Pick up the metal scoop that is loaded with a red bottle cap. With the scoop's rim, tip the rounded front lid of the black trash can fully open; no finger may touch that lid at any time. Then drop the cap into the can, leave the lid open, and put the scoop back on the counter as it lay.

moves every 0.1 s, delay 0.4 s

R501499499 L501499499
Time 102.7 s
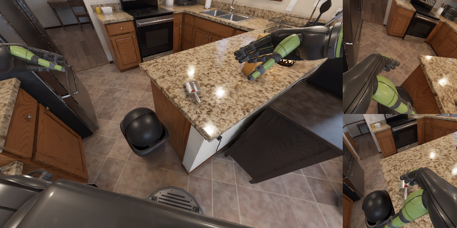C551 R550541327426567507509500600096t515488623i521606624m504606625r487607622l472604602e620568267 L409548347569557544559489420096t515512623i521394624m504394625r487393622l472396602e376583266

hold
Le504504507
Le506507511
Lt500497501i500503501m500503500r500504500l500502501e506507511
R501499498 L508501501501503502500t500492502i500504501m500502500r500505500l500503502
L516502504503507503500t500498501i500502501m500502500r500502500l500501501
L529506509505512506500t500490502i500507501m500504500r500502500l500502501e504504507
L541510514507518509500t500501500i500501500m500503500r500501500e506504511
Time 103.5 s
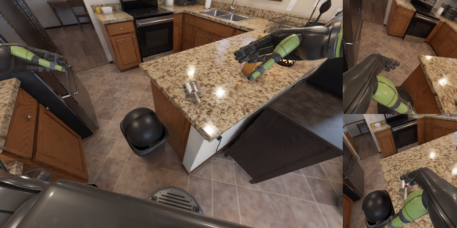C551 R550541328426567507509500600096t515488623i521606624m504606625r487607622l472604602e620568267 L409548347569557544559489420096t515512623i521394624m504394625r487393622l472396602e377584269

L549512517508521511500
L552513518508522511500
L553513518509523511500
L553513518509523511500
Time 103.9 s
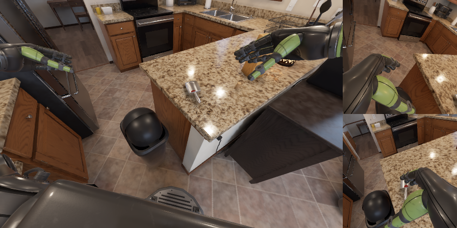C551 R550541327426567507509500600096t515488623i521606624m504606625r487607622l472604602e620567267 L416549349571559539551495414094t515506625i521399626m504397625r487397622l472399604e379586271

L552513517509522511500e506487526
L552513518509522511500e517498536
L553513518509523511500
L555513518509523511500
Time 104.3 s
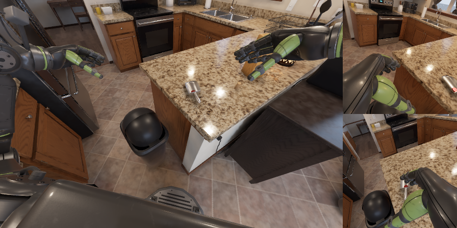C551 R550541327426567507509500600096t515488623i521606624m504606625r487607622l472604602e620567266 L437556356570568522520512403094t515507624i521399625m504399625r488398622l472402606e379582276

L555513518509523511500
L555512517509522512500
L555513517510522512500
L554513516510523511500
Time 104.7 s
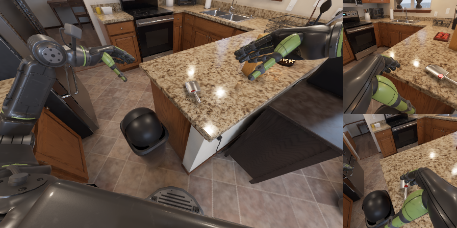C551 R550541327427567507509500600096t515488623i521606624m504606625r487607622l472604602e620567267 L459563364563577508483524404094t515508624i521399625m504399625r488398622l472402606e386580291

L554514516509523511500
L554514517509522512500
L554514517509522512500
L553514516509522511500
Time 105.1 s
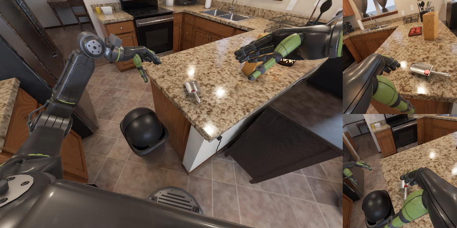C551 R550541327426567507509500600096t515488623i521606624m504606625r487607622l472604602e619567266 L482569371550587500448529420094t515508624i521399625m504399625r488398622l472402606e404582308

L548516514508520510500
L544520512507519510500
L538522511507517508500
L533522510506514507500
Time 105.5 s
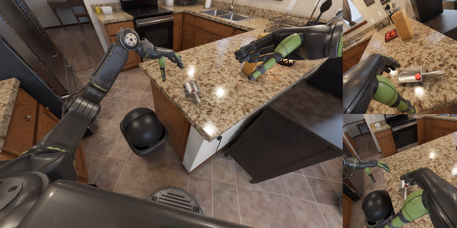C551 R550541327426567507509500600096t515488623i521606624m504606625r487607622l472604602e619567266 L504576379533594496420526446094t515508624i521399625m504399625r488398622l472402606e426577321

L525519507505510505500
L516512504504507504500
L507506501502504502500
hold
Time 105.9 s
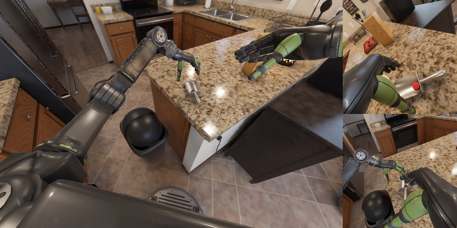C551 R550541327426567507509500600096t515488623i521606624m504606625r487607622l472604602e619567266 L523585385519598499405518474094t515508624i521399625m504399625r488398622l472402606e449569326

hold
hold
hold
hold
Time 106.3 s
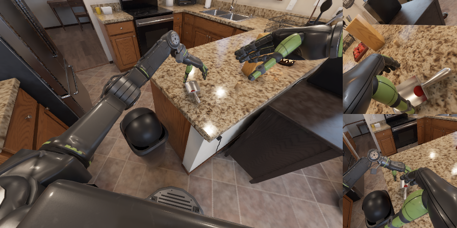C551 R550541327426567507509500600096t515488623i521606624m504606625r487607622l472604602e619567266 L531591387513599501402513487094t515508624i521399625m504399625r488398622l472402606e461563325

hold
L498497498
hold
hold
hold
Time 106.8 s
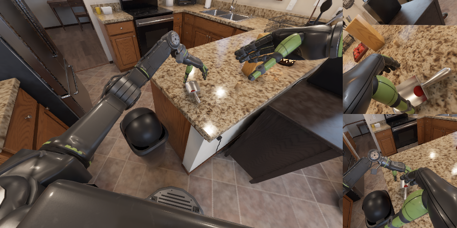C551 R550541327426567507509500600096t515488623i521606624m504606625r487607622l472604602e619567266 L531592387513599502402513486094t515508624i521399625m504399625r488398622l472402606e461563325

L499505501502499500500
L499512503504499501500
L499518505504499501500
L499520505504499501500e500505499
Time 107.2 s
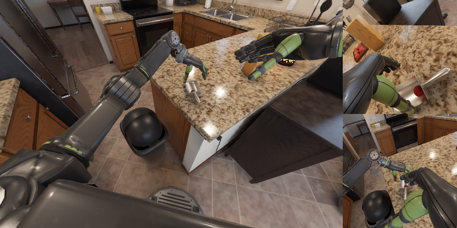C551 R550541327426567507509500600096t515488623i521606624m504606625r487607622l472604602e619567266 L531591387513599502402513486094t515508624i521399625m504399625r488398622l472402606e461563325

L499520503503499501500
L498517501502499500500
L498517499
L499516498t500495500i500506500m500506500r500506500l500505502
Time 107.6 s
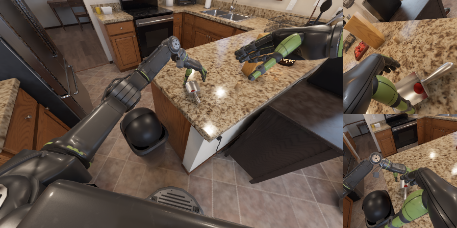C551 R550541327426567507509500600096t515488623i521606624m504606625r487607622l472604602e619567266 L531597389512599506402513486094t515508624i521399625m504399625r488398622l472402606e461566325

L499513498t500489500i500512500m500512500r500512500
L499510498m500511500r500511500l500505502
L498504499t500496500i500504500m500505500r500505500
Lt500497500i500502500m500502500r500502500l499499500
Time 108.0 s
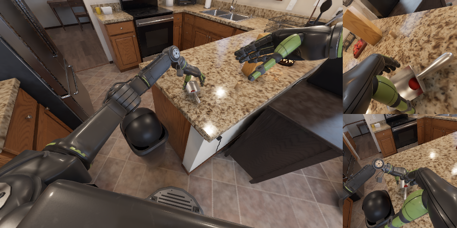C551 R550541327426567507509500600096t515488623i521606624m504606625r487607622l472604602e619567266 L531606390511599509402512485093t515507625i521399625m504399625r488398622l472402606e460570324

Lt500493500i500505500m500502500
Lt501481500i500511500m500506500
Lt501474498i500514500m500508500r500505500l500501500
Lt501483499i500509500m500505500l500506501
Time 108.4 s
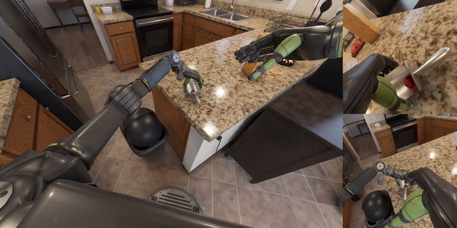C551 R550541327426567507509500600096t515488623i521606624m504606625r487607622l472604602e619567266 L531610390511599509402512485072t515497625i521410625m504410625r488410622l473410609e460572324

Lt500489499r500502500l500507500
Lt499487499i500510500m500505499r500503500l500501500
Lt499475497i499515499m500508499r500504500l501501500
Lt500466494i499518498m500510498r500505500l501502500
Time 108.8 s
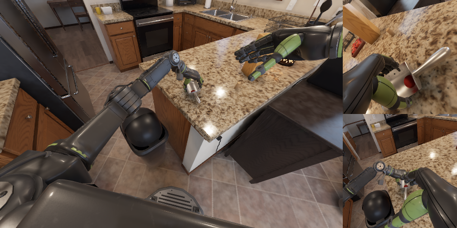C551 R550541327426567507509500600096t515488623i521606624m504606625r487607622l472604602e619567266 L531610390511599509402512485063t516491625i521414625m504413626r488411622l472410609e460572324

L499496498i499518498l501503501
L499492499t501465493i500520497m500511498r501506500
L499486499l500503501
L499480498l500501500
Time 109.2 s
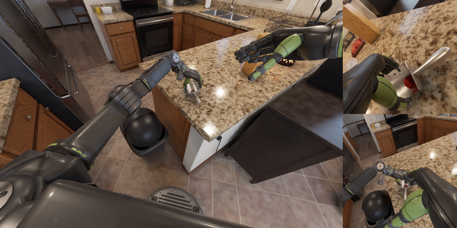C551 R550541327426567507509500600096t515488623i521606624m504606625r487607622l472604602e619567266 L531610390511599509402512485062t516492625i521415625m504414625r487412622l472412609e460572324

L498474498
L498473499
L499476499
L499483498i500520498l501502500
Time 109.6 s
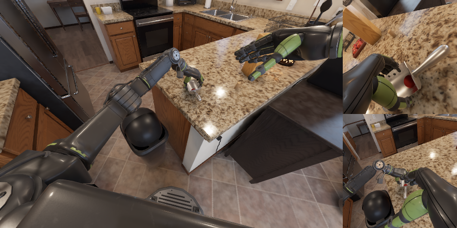C551 R550541327426567507509500600096t515488623i521606624m504606625r487607622l472604602e619567266 L531606390511599509402512485061t516490624i521416625m504414625r488412622l472414609e460571324

L499490498
hold
hold
L498499499t499466493m501511498l501503501
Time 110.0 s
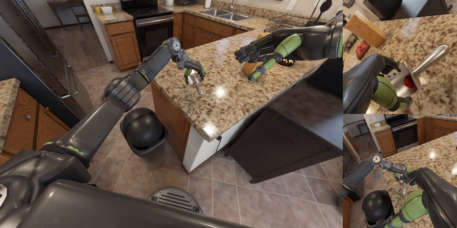C551 R550541327426567507509500600096t515488623i521606624m504606625r487607622l472604602e619567266 L531596390511599509402512485060t516490624i521415625m504414625r488412622l472413609e460566325

L497499498
L491499493
L482499488500501499500t500466494l500501500
L469500479501502498500
L458501471501503498500
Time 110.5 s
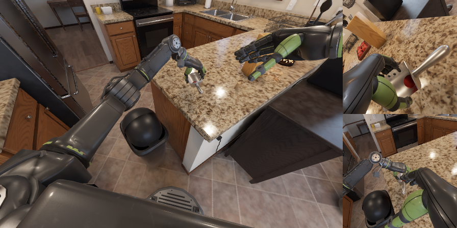C551 R550541327426567507509500600096t515488623i521606624m504606625r487607622l472604602e619567266 L531595390511599509402512485061t516490624i521416625m504414625r488412622l473414609e460565325

L451502467501503497500e442526488
L450501465500504497500e443520484
L450501465500504497500
L451501466500503497500
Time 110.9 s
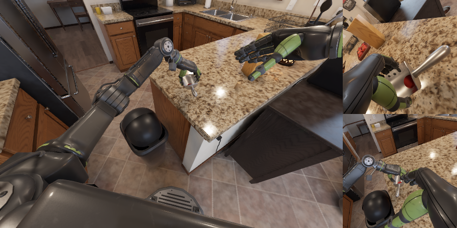C551 R550541327426567507509500600096t515488623i521606624m504606625r487607622l472604602e619567266 L521595384513599510402514487061t515491624i521416625m505414625r488412622l472414609e449572325

L451502466500503498500
L451502466500504498500
L450501466500504497500
L450501465500503497500
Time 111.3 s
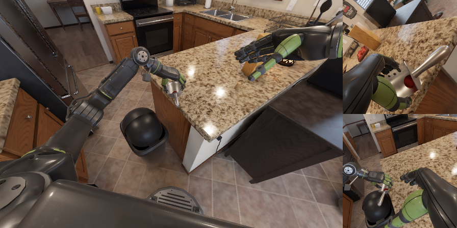C551 R550541327426567507509500600096t515488623i521606624m504606625r487607622l472604602e619567266 L501596370517598511402518492061t515490624i521416625m505414625r488412622l472414609e424582318

L450501465501503497500
L452503466501504497500
L458507468500503498500
L467513469500502498500
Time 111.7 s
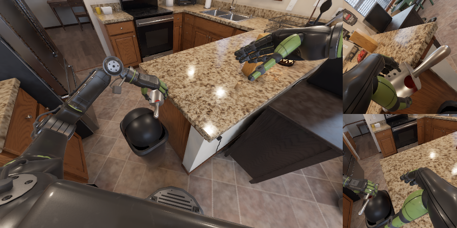C551 R550541327426567507509500600096t515488623i521606624m504606625r487607622l472604602e619567266 L480597355521597512402522497061t515490624i521416625m505414625r488412622l472414609e402586305

L486526471500502499500t501466494l501502500e478485467
L503538473e489495478
L514545475e497507485
L518547476e501514488
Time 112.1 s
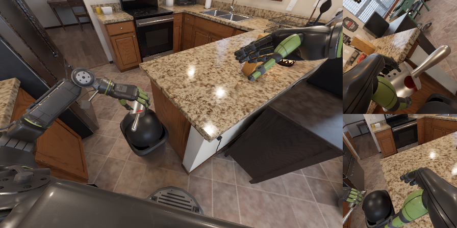C551 R550541327426567507509500600096t515488623i521606624m504606625r487607622l472604602e620567266 L461600341525596512403525502061t515490624i521416625m505414625r488412622l472414609e383581286

L520548475
L519549475
L519548474500500499500
L519548475
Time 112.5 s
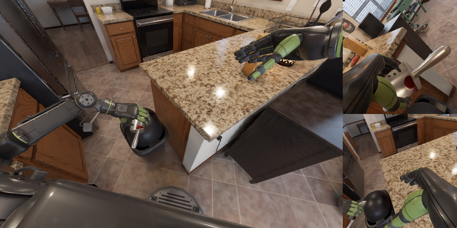C551 R550541327426567507509500600096t515488623i521606624m504606625r487607622l472604602e620567266 L462617330526596512403525503061t515490624i522416625m505414625r488412622l473414609e377579274

L520548475
L519547476
L516545480501501499500
L513543483501501498500
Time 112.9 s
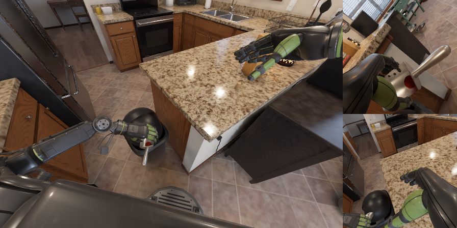C551 R550541327426567507509500600096t515488623i521606624m504606625r487607622l472604602e620567267 L471639320526596511404526503061t515490624i522416625m505414625r488412622l473414609e379588269

L508539489502500497500
L504535494502500496500
L502533496502500495500
L501532497502500494500
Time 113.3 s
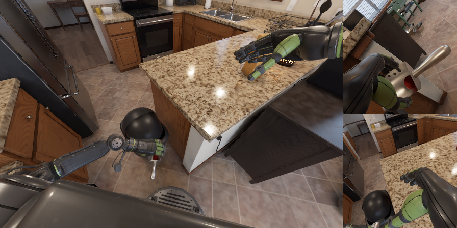C551 R550541327426567507509500600096t515488623i521606624m504606625r487607622l472604602e619567267 L478660311528595512404527504061t515490624i522416625m505414625r488412622l473414609e385600264

L501531498502500495500
L501529498502500495500
L501522498502501496500
L500514499
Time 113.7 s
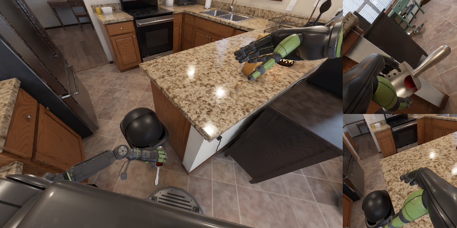C551 R550541327426567507509500600096t515488623i521606624m504606625r487607622l472604602e619567267 L480676308534593514406534505061t515490624i522416625m505414625r488412622l473414609e392609258

L500507499501500500500
hold
hold
hold
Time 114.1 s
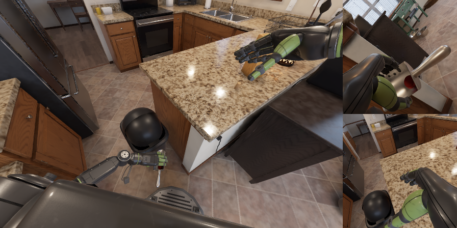C551 R550541327426567507509500600096t515488623i521606624m504606625r487607622l472604602e619567267 L481688308541590516409540507061t515490624i522416625m505414625r488412622l473414609e401616253

L498498504
L497498509t502466494i499520498m499511498l500502500
L495498514500499500500
L494498516
L493498514499499499500
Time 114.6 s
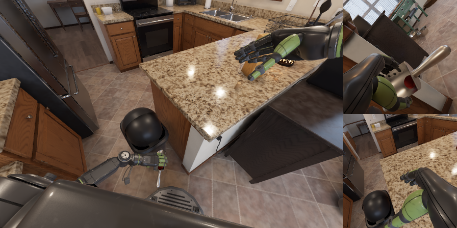C551 R550541327426567507509500600096t515488623i521606624m504606625r487607622l472604602e619567267 L481689308540590516409540507061t515490624i522416625m505414625r488412622l473414609e402617253

L493497512
L493497510500500500500
L492497510
L494494507
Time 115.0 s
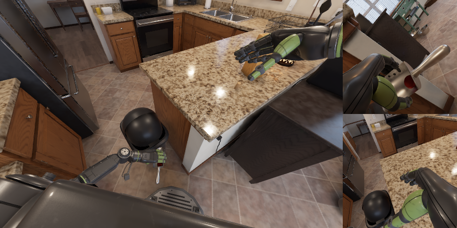C551 R550541327426567507509500600096t515488623i521606624m504606625r487607622l472604602e619567267 L479689313540590517408540506060t516490624i521416625m504414625r488412622l473416609e403618256

L496492505
L497489503
L498486501
L498484501t500466494r500505499l500504501
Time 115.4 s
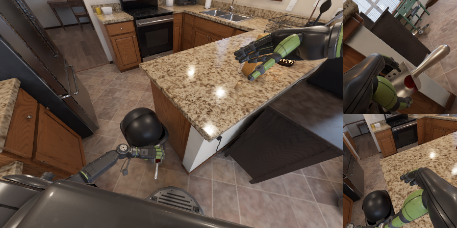C551 R550541327426567507509500600096t515488623i521606624m504606625r487607622l472604602e619567267 L476688318541590516409540505060t516490624i521416625m504414625r488412622l473416609e403618259

L498483501
L497481502500500499500e489491503
L497478503500500498500e489490504
L496476505499500498500
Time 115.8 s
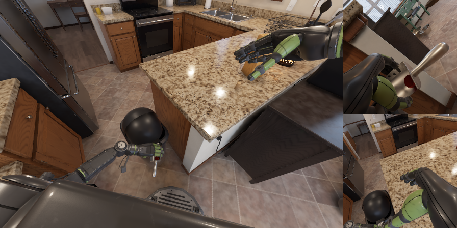C551 R550541327426567507509500600096t515488623i521606624m504606625r487607622l472604602e619567267 L475684320541590516409540505060t517490624i521416625m504414625r488412622l473416609e401616259

L494475506499500498500t499466493m501511498r500506500l500499500
L493474508499500497500
L491474510499500497500
L490473512499500497500
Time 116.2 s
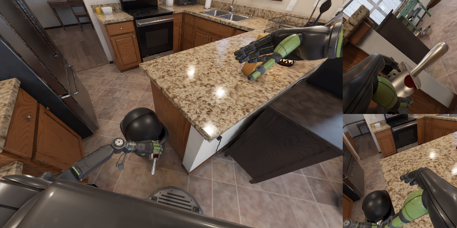C551 R550541327426567507509500600096t515488623i521606624m504606625r487607622l472604602e619567267 L474676321542590516409541505060t517491624i521416625m504415625r487412621l473419610e396612261

L489474513499500497500
L489475515499500498500
L488477516499500498500t499466494l501500500
L486479517
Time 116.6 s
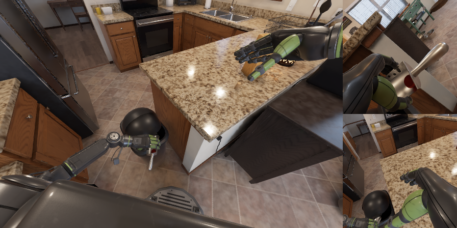C551 R550541327426567507509500600096t515488623i521606624m504606625r487607622l472604602e619568266 L471665325545588514411545504060t516490624i521416625m504414625r487412622l472419610e392608262

L485480518
L485483519
L485485520
L486487519e500494515
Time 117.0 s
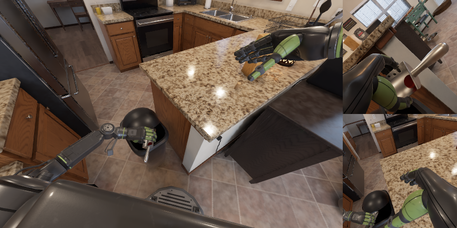C551 R550541327426567507509500600096t515488623i521606624m504606625r487607622l472604602e620568266 L466655331548587512412548503060t516490624i521416625m504414625r487412622l473418610e390605266

L487490517e500494514
L489493514
L491495512
L493496509
